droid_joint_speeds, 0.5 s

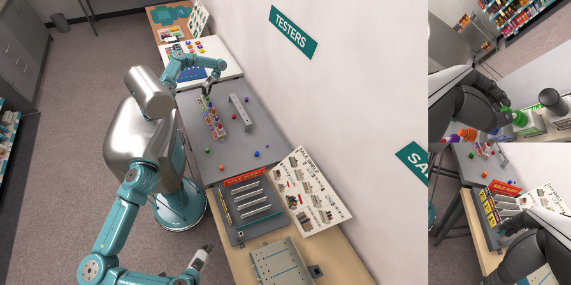R joints 123 116 -113 108 113 -81 -67, 280 -484 188, 0 0 -100, 51 86 0, 96, tips 15 -12 123, 24 105 124, 4 106 125. L joints 44 89 -55 78 113 -108 -151, 248 555 136, -4 -5 -100, 75 65 -6, 7, tips 15 -36 124, 24 -58 126, 7 -57 125. Torso joints 340. Base. Camera 355 -535 1114, -4 56 -83, 100 4 -2

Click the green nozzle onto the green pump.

[0.00, 0.00, 0.00, 0.00, 0.00, 0.00, 0.00, 0.00, 0.000, 0.000, 0.000, 0.000, 0.000, 0.000, 0.000, 0.000, 0.000, -0.02, -0.01, -0.01, 0.02, -0.03, 0.04, 0.02, 1.00, 0.003, -0.014, -0.006, -0.002, 0.007, -0.002, -0.002, 0.006, -0.003, 0.000, 0.000, 0.000, 0.000]
